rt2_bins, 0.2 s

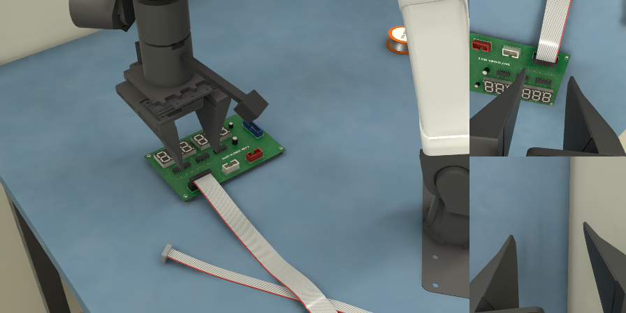R 276 -257 168, 56 26 -79, 79 -45 42, 75. L 369 306 67, -3 -2 -100, 65 76 -4, 47. Camera 201 854 584, 16 -72 -68, -98 -22 0

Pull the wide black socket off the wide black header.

0 128 128 128 128 128 128 0 129 128 128 129 127 127 95
